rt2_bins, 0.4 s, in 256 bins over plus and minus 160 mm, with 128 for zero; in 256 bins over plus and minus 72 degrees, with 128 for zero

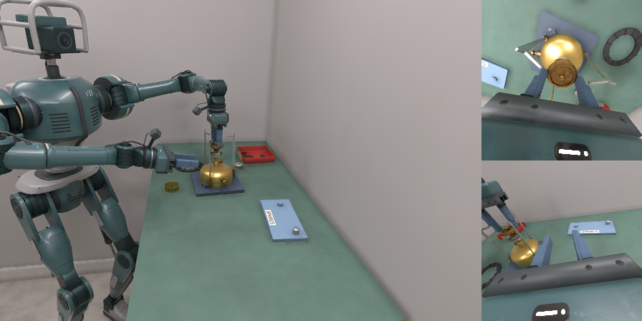R 561 97 203, 58 79 -21, 81 -59 0, 40. L 487 333 187, 0 0 -100, -80 60 0, 56. Base. Camera 1155 -614 590, -47 80 -38, 86 52 4

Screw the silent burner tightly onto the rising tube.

0 128 128 128 128 128 128 163 128 128 127 128 128 128 218 128 128 128
